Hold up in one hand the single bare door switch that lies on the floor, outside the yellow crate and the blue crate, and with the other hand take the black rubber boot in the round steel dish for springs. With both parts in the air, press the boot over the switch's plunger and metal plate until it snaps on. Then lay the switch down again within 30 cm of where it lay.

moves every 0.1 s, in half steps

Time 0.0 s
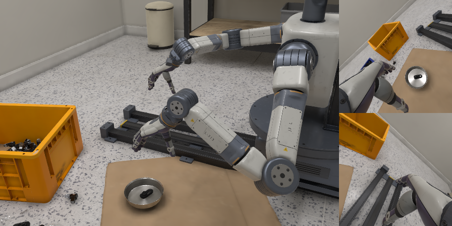C528 R486647582500600500410500544096t515488623i521606624m504606625r487607622l472604602e571605626 L484648466500600500590500456096t515512623i521394624m504394625r487393622l472396602e566640418

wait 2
Ri501500500r500489501l500498501
Ri502500500m501500500r500458494l502476507
Rm502500500r502436467l506446496
Rm502500500r503447447l507438468
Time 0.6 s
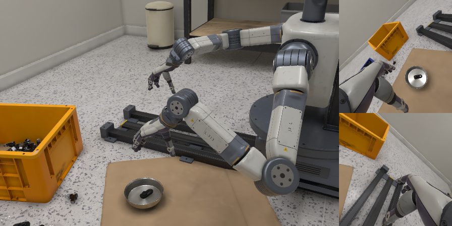C528 R486647582500600500410500544096t515488623i523605624m505606625r488565615l474579609e571605626 L484648466500600500590500456096t515512623i521394624m504394625r487393622l472396602e566640418

Ri501500500r502476454l504461454
Rr501496475l502487462
Rl500501484
Rr500500497l501500495
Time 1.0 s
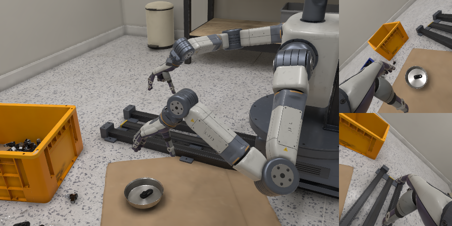C528 R486647582500600500410500544096t515488623i524605624m506606625r490540568l478539562e571605626 L484648466500600500590500456096t515512623i521394624m504394625r487393622l472396602e566640418

Lm500502500
Rl500500498 Li498500500m500519499r500511501l500502501
Rr500500499l500500499 Li496500500m500544485r500542494l502524507
Rl500500499 Li495500500m501556462r502564467l506554496
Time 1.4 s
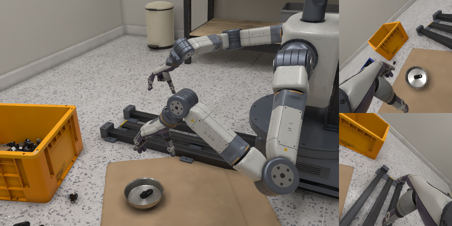C528 R486647582500600500410500544096t515488623i524605624m506606625r490540566l478539560e571605626 L484648466500600500590500456087t515512623i518395624m504426618r487421621l473409608e566640418

Lm502543456r503553448l507562468
Li498500500m502519467r502524454l504539454
Lm501504486r501504475l502513465
Lm501501494l500500483
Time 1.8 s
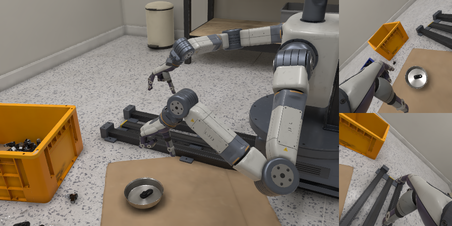C528 R486647582500600500410500544096t515488623i524605624m506606625r490540566l478539560e571605626 L484648466500600500590500456072t515512623i516395624m506456578r490460569l478461565e566640418

Rt500501500i500499500m500499500 Lt500499500i499501500m500500496r500500496
R506500509501506498500t500512501i500485501m500488500 L508500514500510500500t500489501i499511501l500500496
R518498521502514497500 L521498537500524500500t500488501m500500498
R524496529502518497500t500514501i500487500m500488500 L529496551500534500500t500485501i500515501
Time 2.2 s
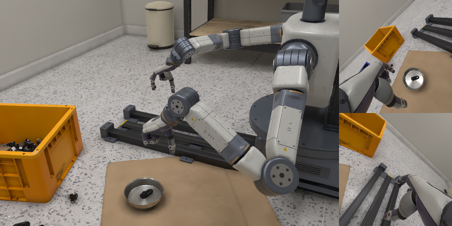C528 R488646584501600501413501550080t515499624i524592625m506596625r490540566l478539560e571605627 L487648471500600500584500446056t515502624i515405625m506456575r490460566l478461560e566640418

R525496532502520497500t500511500i500489500m500488500 L533496556500536500500t500487500i500513500
R525496532503520495500t500512500i500488500m500488500 L533496556500536500500t500487500i500513500l501500500
R526496530503520495500t500513500i500489500m500488500 L533496556503536499500t500487500i500512500
R526498530503520495500t500505500i500495500m500494500 L532496558503538499500t500488500i500512500
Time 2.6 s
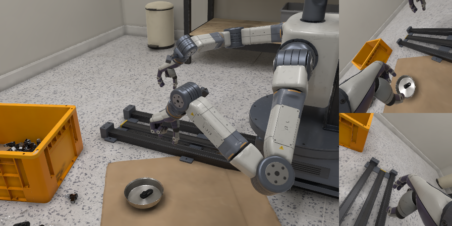C528 R494646591504600502422502562053t515513624i524579625m506582625r490540566l478539560e573604630 L494647483500600500567500426033t515486624i515421625m506456574r490460566l479461560e563639418

R526498530503520495500t500503500i500497500m500495500 L531498555501538498500t500498500i501503500
R525496532503520495500t500503500m500496500e504482512 L531496555500536500500t500490499i501511499m500500498r500500498l500499498
R525496532503520495500e503470514 L531496555502536501500t500498500i500502500m499500500r500500501l500500499
R525496532503520495500t500504500i500497500e505462518 L533496556503536499500t500497500m500500501r500500501
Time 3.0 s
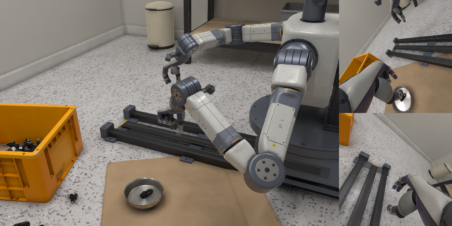C528 R498645597508600504430503572047t515515624i524577625m506578625r490540566l478539560e575601633 L499646493500600500547500412021t515479624i516430625m506456573r490460565l479461559e558637419

R526498530503522495500t501511498i500494499m500494498r500501498l501500498e504472512 L531498555501536498500t500497500i500504500m500500501r500500501
R525496532503522495500t500501500i500501500m501500500r500501500l501500500e505480510 L530496557500536500500t501488497i501513497m500500497r500500497l500500498
R526496530503520495500t500498500i500502500m500501500e508472514 L530496557500536500500t500496499i500504499m500500499r500500499l501500500
R525498532503520495500m500503501r500500501l500500501e508466514 L533498556501536498500t499503501i499495501m500500501r500500501l500500501
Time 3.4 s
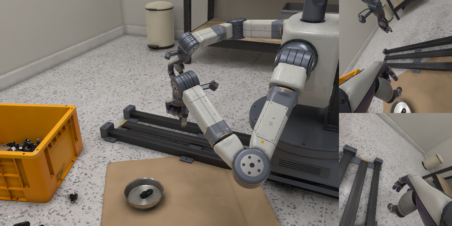C528 R504644604511599504442503582041t515519624i524576625m506576625r490541566l479539559e576595636 L506645505500600500523500403010t516472623i516437623m506457572r490460564l479461558e550637423

R525496532503520495500i500501500e505468510 L533498556503536499500t499507502m500500502r500500502
R525494532503520495500e509464513 L533496556503536499500l500500501
R526498530502520494500e506468509 L531496555501536498500i500498500
R525496532502520494500e508468510 L531496555500536500500e463512555
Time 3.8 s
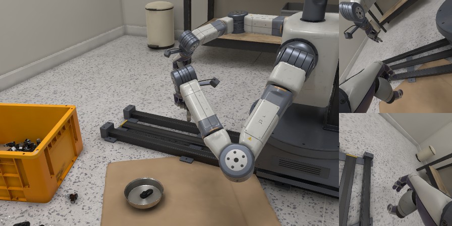C528 R510643611516599504457504590045t515517624i524577625m506577625r490541566l479539560e578588639 L514644519501600501493501400021t515478625i515428626m506457574r490460566l479461560e542638432

R526496533503520495500 L532496558502538501500
R525498532503520495500 L531498555501536498500
R525494532503520495500e507458504 L530494557500536500500
R525498532503522495500e508448505 L533496556500536500500
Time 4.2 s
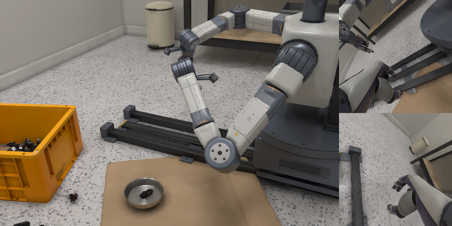C528 R516643618520598504471502596045t515517624i524577625m506577625r490540566l479539560e580582641 L521644531500600501466501406022t515479625i515428625m506457574r490460566l479461560e534641445

R525496532503520495500e508460505 L531496555503536499500
R526498533503520495500e510470506 L532496558503536499500
R526496530503520495500e510468504 L533498556500536500500
R526496530503520495500e509468501 L531496555500536500500e464486557
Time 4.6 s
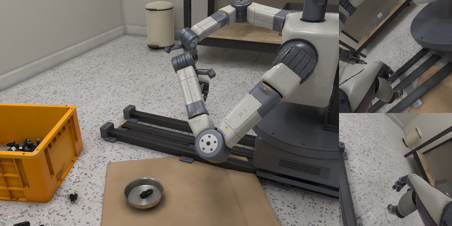C528 R522642625524597502486501599045t515517624i524577625m506577625r490540566l479539560e581575641 L528643543501600501442501418022t515479625i515428625m506457574r490460566l479461560e529641459

R525496532503520495500e509468501 L531496555500536500500e465478556
R518496523502516497500e508478503 L524496541500526500500
R509500513e503488499 L512500519501512498500
hold
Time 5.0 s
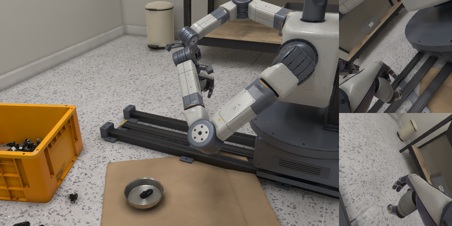C528 R525642629526597501495500600045t515517624i524577625m506577625r490540566l479539560e583570642 L532643550501600501430501428022t515479625i515428625m506457574r490460566l479461560e524639468

R498500499 L500500500
hold
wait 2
B502500504
B505500510
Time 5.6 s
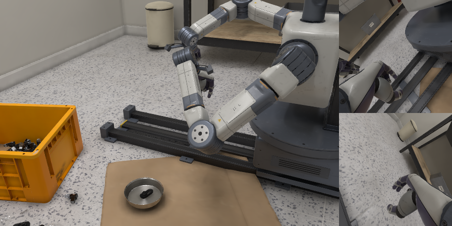C528 R524642629526597501494500600045t515517624i524577625m506577625r490540566l479539560e582570641 L531643549501600501431502428022t515479625i515428625m506457574r490460566l479461560e524639467

B508500518
B512500524
B515499531
B519499537
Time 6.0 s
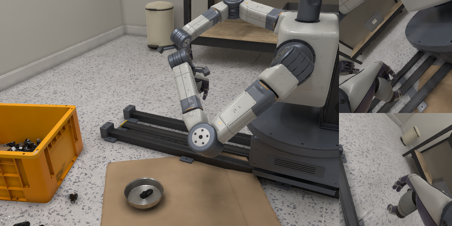C528 R515642624526597503489500599045t515517624i524577625m506577625r490540566l479539560e570570640 L526643546501600501435502424022t515479625i515428625m506457574r490460566l479461560e524639463

B522499544
B526497550
B529495555
B533494559
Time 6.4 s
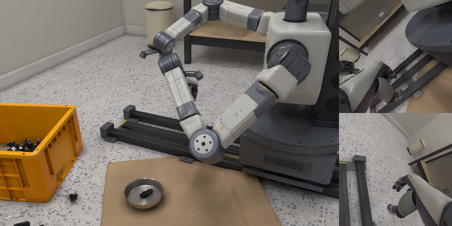C528 R489642611525597507473500596045t515517624i524577625m506577625r490540566l479539560e543570635 L514643535501600502448502415022t515479625i515428625m506457574r490460566l479461560e524639453

B536492565
B539489568
B542486573
B544483577
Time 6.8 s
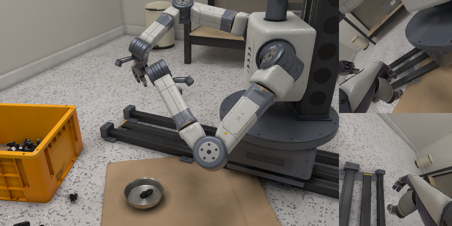C528 R460642591523597512454500589045t515517624i524577625m506577625r490540566l479539560e507570626 L499643522501600502466502406022t515479625i515428625m506457574r490460566l479461560e526639444

B545480580
B546476581
B546471583
B544468583
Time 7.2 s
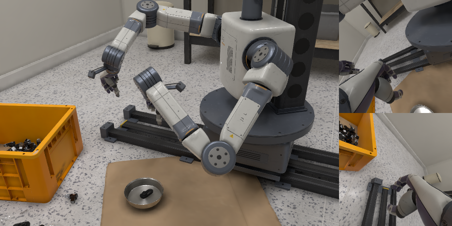C528 R431642565520596517434500575045t515517624i524577625m506577625r490540566l479539560e468570611 L485643507500600502490502400022t515479625i515428625m506457574r490460566l479461560e531639438

B543466585
B541463585
B538461584
B535459584
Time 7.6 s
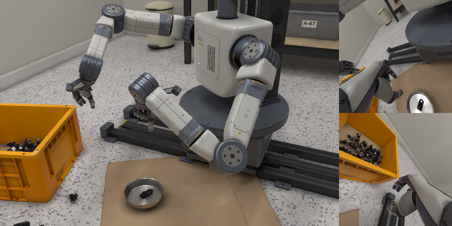C528 R412642541515597521419500559045t515517624i524577625m506577625r490540566l479539560e434570591 L478643497500600502513502401022t515479625i515428625m506457574r490460566l479461560e538639440

B531457582
B527458579
B524459576
B519461572
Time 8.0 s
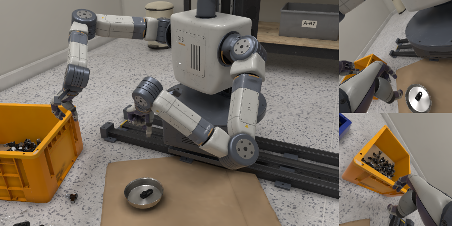C528 R399642512509596525406500534045t515517624i524577625m506577625r490540566l479539560e410570570 L474643487499600502539502408022t515479625i515428625m506457574r490460566l479461560e547639448

B516462569
B513465565
B510468560
B507471555
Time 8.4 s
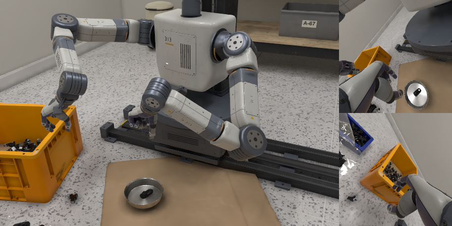C528 R397642493504597526401500515045t515517624i524577625m506577625r490540566l479539560e397570552 L476643483499600502556502417022t515479625i515428625m506457574r490460566l479461560e555639459

B505474550
B504478544
B502481537
B501485530
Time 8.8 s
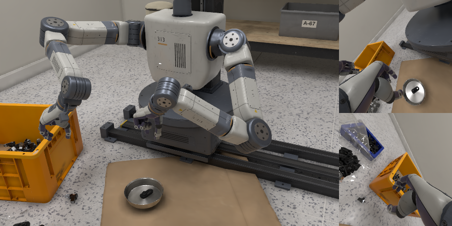C528 R401642481500597526400500502045t515517624i524577625m506577625r490540566l479539560e392570540 L480643482499600502567502426022t515479625i515428625m506457574r490460566l479461560e561639469

B501488523
B500492517
B500495510
hold
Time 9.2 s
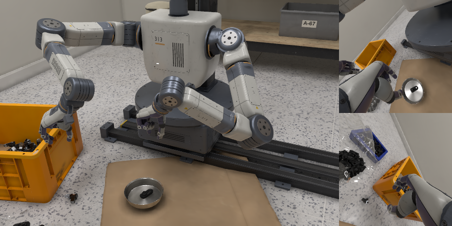C528 R402642477499597526400500497045t515517624i524577625m506577625r490540566l479539560e391570535 L482643482499600501571502429022t515479625i515428625m506457574r490460566l479461560e564639473

hold
hold
hold
R497534505 L490530501
R495568508 L480562502
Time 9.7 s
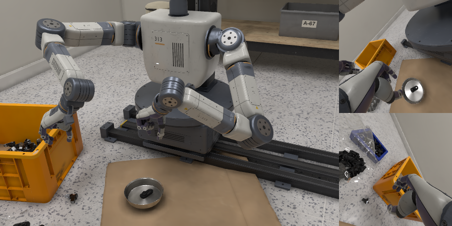C528 R402644477499597526400500496045t515517624i524577625m506577625r490540566l479539560e391571535 L481644482499600501571502429022t515479625i515428625m506457574r490460566l479461560e564640474

R494586510 L476578501
R494582510 L476574501
R494582510 L476574501
R495582511 L476574501
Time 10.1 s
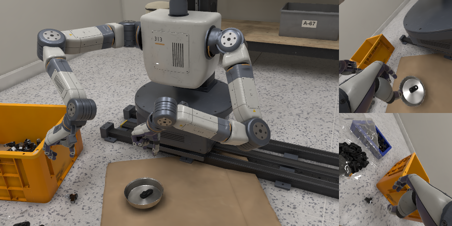C528 R401662479499597526400500497045t515517624i524577625m506577625r490540566l479539560e390580534 L476661483499600502571502429022t515479625i515428625m506457574r490460566l479461560e563645479

R495582511 L476574501499498502500
R494580510 L477574502
R494582510 L478574501
R495582508 L480576502
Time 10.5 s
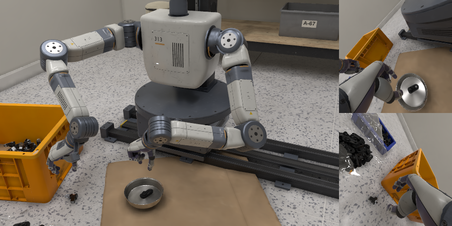C528 R400679481499596526400500497045t515517624i524577625m506577625r490540566l479539560e391590532 L471677483499600502571502430022t515479625i515428625m506457574r490460566l479461560e561649483

R497580505 L486576500
R497582505 L490578501
R498582503 L494576501
R499578502 L497572501
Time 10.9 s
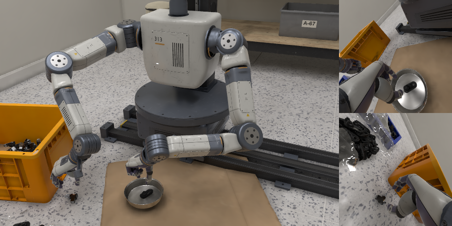C528 R399697482499597526400500497045t515517624i524577625m506577625r490540566l479539560e395601531 L468693483499600502571502430022t515479625i515428625m506457574r490460566l479461560e560653488

R500548500 L500544500
R502516501 L500516500
hold
hold
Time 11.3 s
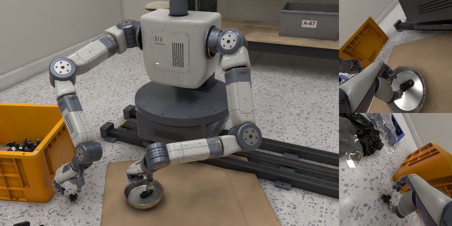C528 R399703482499597526400500496045t515517624i524577625m506577625r490540566l479539560e397605530 L468699483499600501571502430022t515479625i515428625m506457574r490460566l479461560e560654489

R500514500 L500512500
R500528500 L502528501498500499500
R502534501 L502536501
R501530498500502500500 L503532499500502500500
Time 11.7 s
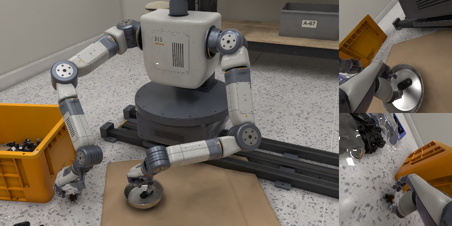C528 R399707482499597526400500497045t515517624i524577625m506577625r490540566l479539560e398608530 L468704483499600501571501430022t515479625i515428625m506457574r490460566l479461560e560655490

R500520500 L502520501
hold
hold
hold
L501502498
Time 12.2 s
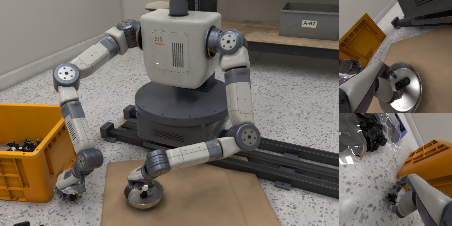C528 R399710483499597526400500497045t515517624i524577625m506577625r490540566l479539560e400610529 L469706483499600501571502429022t515479625i515428625m506457574r490460566l479461560e559655491

L503506499
L503508499
L500508500
L500508500
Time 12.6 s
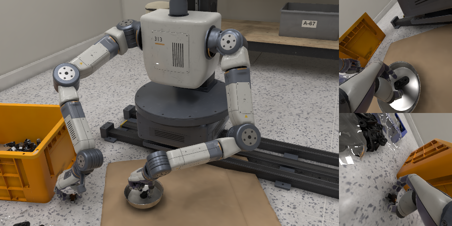C528 R399710482499597526400500497045t515517624i524577625m506577625r490540566l479539560e400610529 L469708483499600501571502429022t515479625i515428625m506457574r490460566l479461560e560655491

L500508500
L500508500
L500508500
L500500500
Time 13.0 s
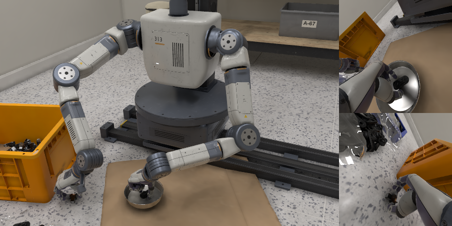C528 R399710482499597526400500497045t515517624i524577625m506577625r490540566l479539560e400610529 L469709483499600501571501429022t515479624i515428625m506457574r490460566l479461560e559656491

hold
hold
hold
hold
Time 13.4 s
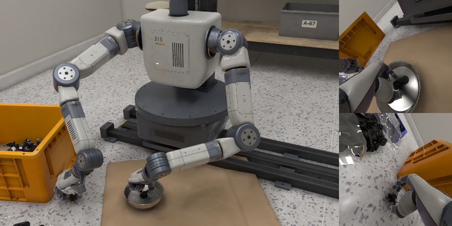C528 R399710482499597526400500497045t515517624i524577625m506577625r490540566l479539560e400610529 L469709483499600501571501429022t515479625i515428625m506457574r490460566l479461560e559656491

hold
hold
R500508500t500504500i500497500m500496500 L500502500t500496500i500504500
R503514499t500505500i500495500m500495500 Lt500494500i500505500
R503516499t500505500m500495500 Li500505500
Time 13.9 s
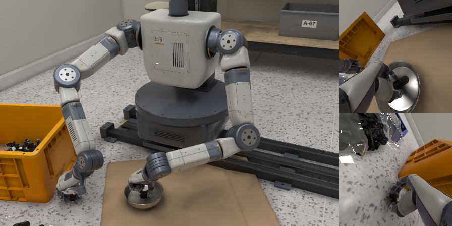C528 R399712482499597526400500497038t515520624i524573625m506573625r490540566l479539560e400611529 L469709483499600501571501429017t515476625i515431626m506457574r490460566l479461560e559656491

R502510501t500504500i500495500m500495500 L499504502t500494500i500505500
R502506501t500504500i500495500m500495500 Lt500495500i500505500
R500502500m500495500 Lt500494500i500505500
Rt500504500i500495500m500495500 L500504500t500493500i500501500
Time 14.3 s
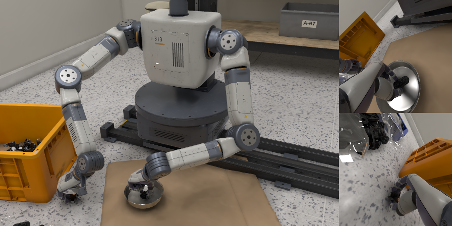C528 R399713483499597526400500497029t515524624i524569625m506567625r490540566l479539560e401612529 L469709483499600501571501429013t515473625i515435626m506457574r490460566l479461560e559656491

Rt500504500i500495500m500495500 Lt500494499i500505499r500500499
Rt500504500i500495500m500495500 Lt500491497i501509497m500500497r500500497l500499498
Rt500504500i500495500m500495500 Lt500489496i501512496l501500497
Rt500504500i500494500m500495500 Lt500493498i501508498m500500497r500500497
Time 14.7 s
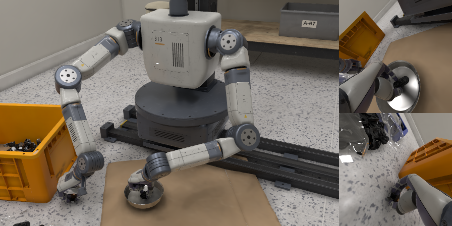C528 R399713482499597526400500498021t516528624i524565626m506563626r490540566l479539560e401612529 L469709483499600501571501429010t515472625i515437625m506456572r490460564l479461558e559656491

Rt499499500i500494500m500500499 Li501506498m500500497r500500497l501500498
Ri500493500 Lm500500497r500500497l500500498
Ri500493499 Lm500500497
Ri500492499 Li501505499m500500497r500499498l500499498
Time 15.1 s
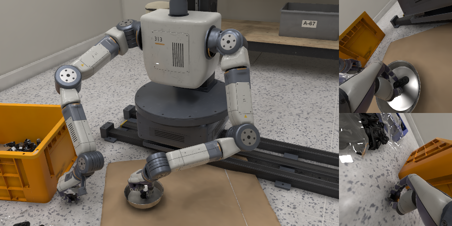C528 R399713482499597526400500498019t515527625i524557626m506563625r490540566l479539560e401612529 L469709483499600501571501429010t515472624i515437625m506456568r490460561l479461555e559656491

Ri500492499
R500500500m500501501 L499502502
R500494500t501511498i499496498m500496499r500500499l500500499 L499498502t500492498i500506499r500499499
R500484500t502520494i498493496m500492497r500500497l500500497 L499494502
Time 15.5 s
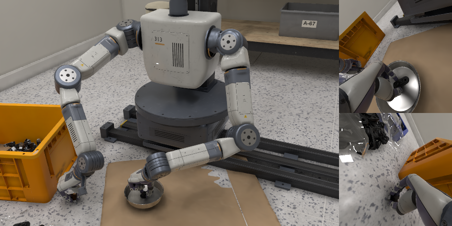C528 R399712483499597526400500497014t515528624i524553625m506562625r490540566l479539559e401612529 L469709483499600501571501429010t515471624i515437625m506456567r490459560l479460554e559656491

R500466500t502517495i498495497m500493497l501500497 L500488500
R501450498t502516495i498492496m500493497r500500497 L501482498i501508498
R504428498501502498500t502516495i497491496r500500497l501501497 L501476498
R508408495500504496500 L500468500
